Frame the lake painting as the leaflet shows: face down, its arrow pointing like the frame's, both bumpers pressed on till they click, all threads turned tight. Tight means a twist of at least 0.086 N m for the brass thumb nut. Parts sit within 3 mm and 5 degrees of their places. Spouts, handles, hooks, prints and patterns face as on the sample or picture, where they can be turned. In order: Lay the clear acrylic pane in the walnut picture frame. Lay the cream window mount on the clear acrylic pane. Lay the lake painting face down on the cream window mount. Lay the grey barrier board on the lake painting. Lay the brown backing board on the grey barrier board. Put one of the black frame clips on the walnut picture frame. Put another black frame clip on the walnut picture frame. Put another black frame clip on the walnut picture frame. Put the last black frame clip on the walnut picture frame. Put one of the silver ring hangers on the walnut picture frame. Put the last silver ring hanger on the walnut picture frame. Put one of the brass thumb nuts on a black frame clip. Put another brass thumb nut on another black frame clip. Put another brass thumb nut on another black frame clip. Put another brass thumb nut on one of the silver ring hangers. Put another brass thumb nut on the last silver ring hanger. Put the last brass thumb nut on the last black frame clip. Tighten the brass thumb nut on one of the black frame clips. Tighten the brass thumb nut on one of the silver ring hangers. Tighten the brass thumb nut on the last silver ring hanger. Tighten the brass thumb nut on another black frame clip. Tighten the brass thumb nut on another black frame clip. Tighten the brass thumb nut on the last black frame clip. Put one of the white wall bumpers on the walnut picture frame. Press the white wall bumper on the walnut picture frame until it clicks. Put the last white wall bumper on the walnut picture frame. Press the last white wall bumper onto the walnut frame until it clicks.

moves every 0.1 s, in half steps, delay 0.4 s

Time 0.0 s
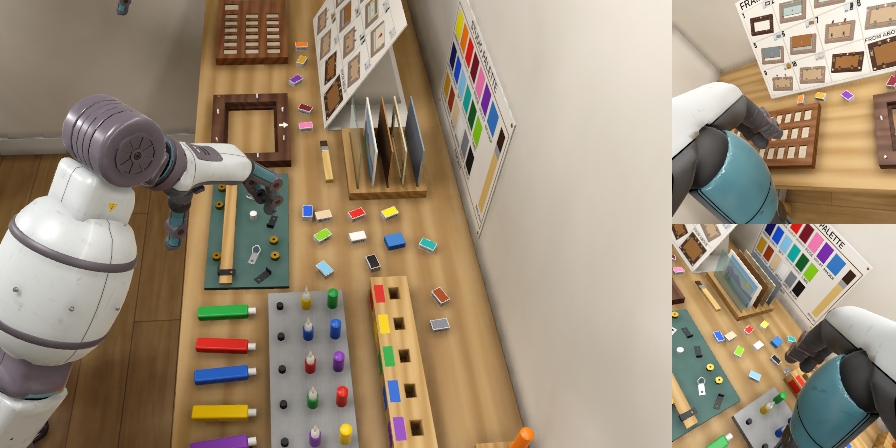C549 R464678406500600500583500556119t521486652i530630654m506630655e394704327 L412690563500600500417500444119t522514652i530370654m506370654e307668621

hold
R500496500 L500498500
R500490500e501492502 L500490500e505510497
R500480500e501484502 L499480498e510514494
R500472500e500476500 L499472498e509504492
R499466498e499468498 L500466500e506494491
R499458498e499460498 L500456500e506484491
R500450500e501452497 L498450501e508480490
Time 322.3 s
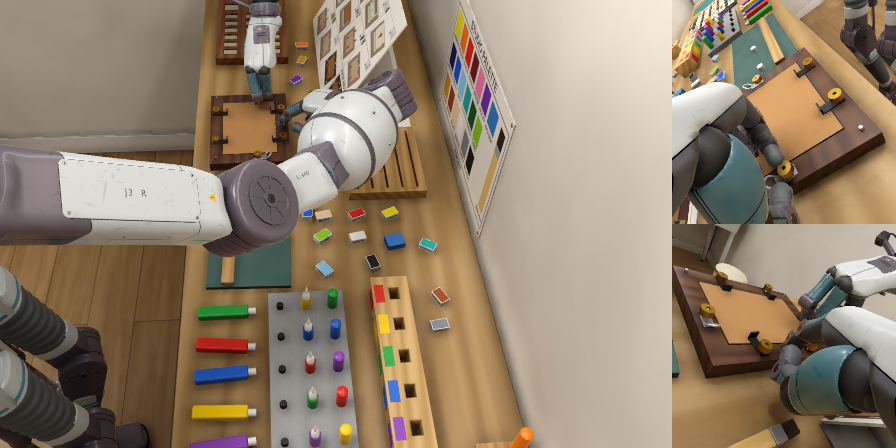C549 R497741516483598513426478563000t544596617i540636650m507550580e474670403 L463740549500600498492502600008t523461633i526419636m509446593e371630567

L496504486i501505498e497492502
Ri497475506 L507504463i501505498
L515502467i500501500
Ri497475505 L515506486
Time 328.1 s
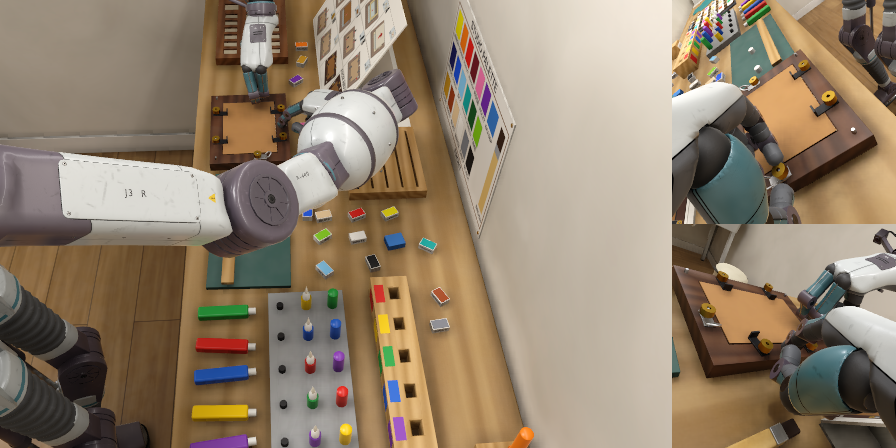C549 R497742516483598513426478563000t544596617i540636649m507550580e474670403 L461739549500600498492502600010t524462633i526417637m509446593e369629568

L516502488i500499500
L518504498i500498501
L519504500
L519504500t498496499
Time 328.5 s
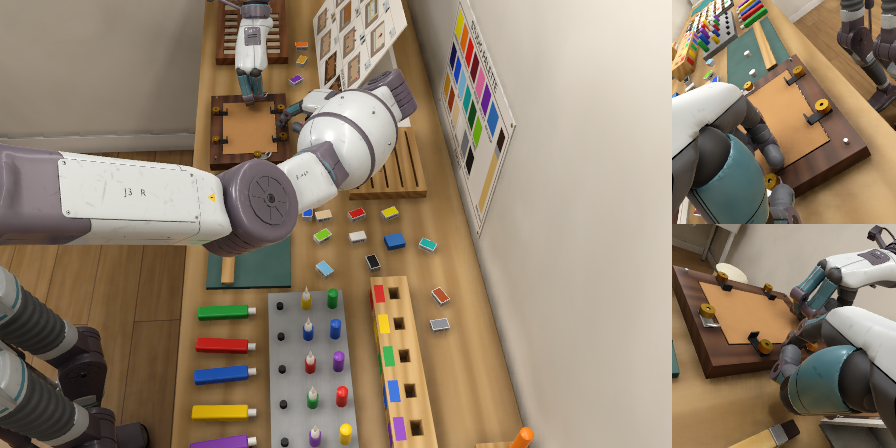C549 R497741516483598513426478563000t544596617i540636650m507550580e474670403 L460740545500600499492502600008t524463633i527423634m509446593e368629568

Ri498477506 L518504503
L513506518
L507506534t498495498
Ri498476506 L497504530t499498499
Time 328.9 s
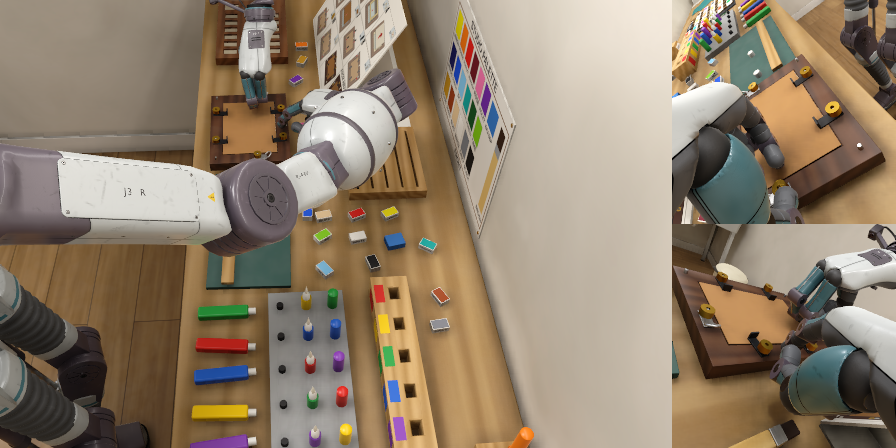C549 R497741516483598513425478563000t544596617i540635650m507550580e474670403 L462740544500600499492502600011t526465634i527421635m509446593e371629568

L492502517t500501500
L485504509t501502501i500501500
L481506507
L480506510i500504499
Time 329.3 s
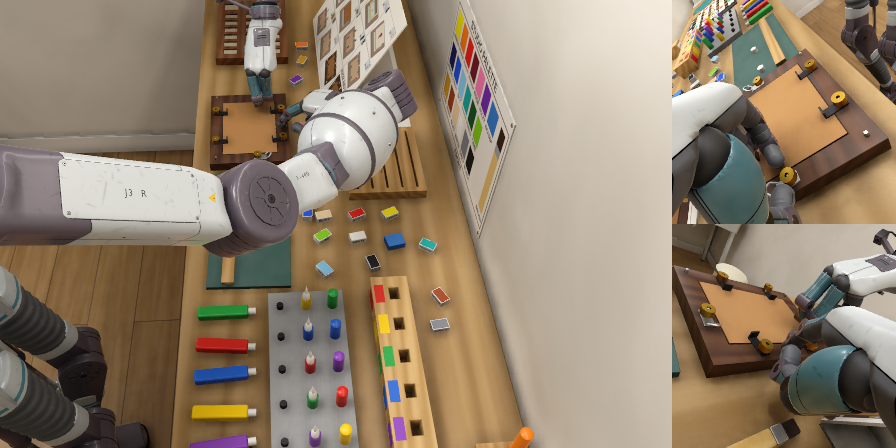C549 R497742516483598513426478563000t544596617i540637649m507550580e474670403 L464740548500600498492502600007t523461633i526421635m509446593e372630567

Ri498475506 L485506509i500505499
L494506487
L507506465i501506498
L513504468i500501499
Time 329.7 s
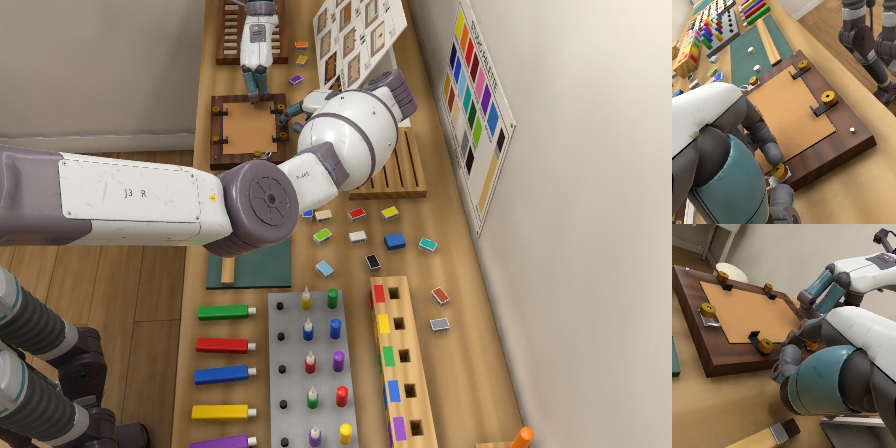C549 R497742516483598513426478563000t544596617i540637649m507550580e474670403 L461740549500600498492502600010t524463633i526417636m509446593e369629568

L516502488i500499500
L518502498
L522504501t498497499e521498496
L522504501
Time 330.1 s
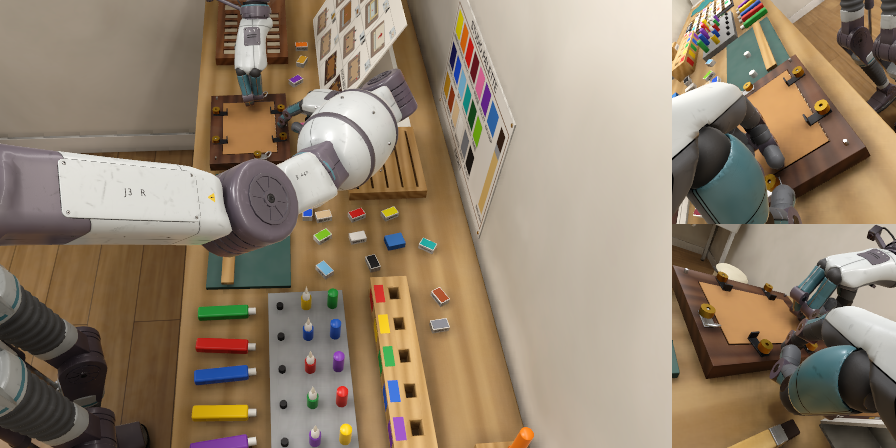C549 R497741516483598513426478563000t544596617i540636650m507550580e474670403 L460740545500600498492502600009t524463633i526422635m509446593e368629568

L517504501t497495498
L504508510
L494506518t499495498
L495504515
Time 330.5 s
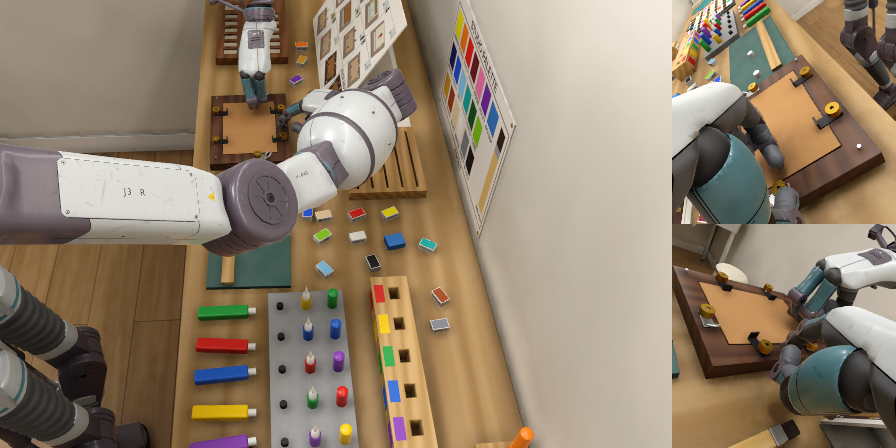C549 R497741516483598513425478563000t544596617i540636650m507550580e474669403 L463740544501600499492502600012t526466634i526421635m509446593e371629567

Lt500499500
Lt501501501
Lt501502501
L502504503
